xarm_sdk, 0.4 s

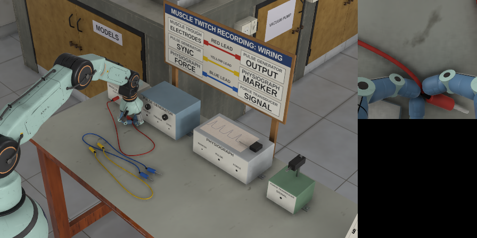R 660 199 1, 17 10 -98, 0 100 10, 8, tips 0 -5 133, 13 8 132, -14 8 133. Base. Camera -457 -1175 1308, 57 57 -59, 71 -71 1
arm.set_servo_cartesian([660.1, 199.0, 0.6, 174.3, 9.6, 179.1])
arm.set_gripper_position(48)
arm.move_thumb(0.0, -5.1, 132.7)
arm.move_index(12.7, 7.6, 131.9)
arm.move_middle(-14.2, 7.6, 132.7)
base.move(0.0, 0.0, 0.0)

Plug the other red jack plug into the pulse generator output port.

arm.set_servo_cartesian([657.8, 199.2, 11.0, 174.3, 9.6, 179.1])
arm.set_gripper_position(0)
arm.move_thumb(0.0, 1.1, 129.3)
arm.move_index(7.0, 3.5, 129.3)
arm.move_middle(-7.2, 3.6, 128.7)
base.move(-0.1, 0.0, 0.0)
